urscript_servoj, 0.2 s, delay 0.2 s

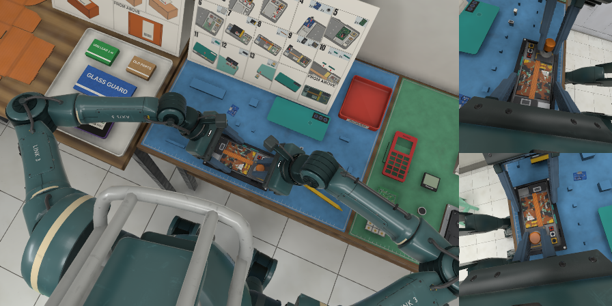R joints 77 45 -85 122 88 -58 -15, 367 -30 45, 0 55 -83, 100 -1 0, 20. L joints 68 52 -82 119 -84 48 -33, 379 50 28, -1 -70 -71, -100 0 1, 74. Torso joints 317. Base. Camera 128 -62 949, 26 12 -96, 40 -92 -1
servoj([1.3365, 0.7805, -1.4907, 2.1277, 1.5308, -1.0154, -0.2676]) # right
rq_move(208) # right
servoj([1.1782, 0.9097, -1.4348, 2.0713, -1.4616, 0.8440, -0.5831]) # left
rq_move(83) # left
set_torso([0.317])
set_base([0.000, 0.000, 0.0000])

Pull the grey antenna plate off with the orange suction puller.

servoj([1.3366, 0.7639, -1.5040, 2.1198, 1.5085, -1.0285, -0.2528]) # right
rq_move(255) # right
servoj([1.1664, 0.9054, -1.4402, 2.0612, -1.4675, 0.8365, -0.5936]) # left
rq_move(106) # left
set_base([0.000, 0.000, -0.0001])
